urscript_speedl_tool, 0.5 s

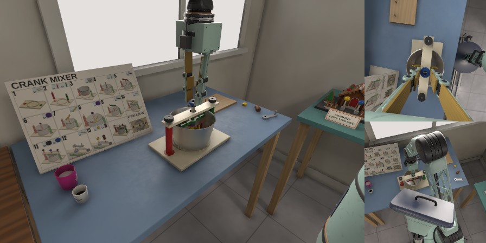R 50 285 660, 0 100 0, 68 0 -73, 34. Base. Camera 488, 2 51 86, 100 -3 0

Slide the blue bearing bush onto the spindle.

speedl(in_tool([0.000, 0.000, 0.023, 0.00, 0.00, 0.00]), a=5)
rq_move(221)
set_base([0.000, 0.000, 0.000])
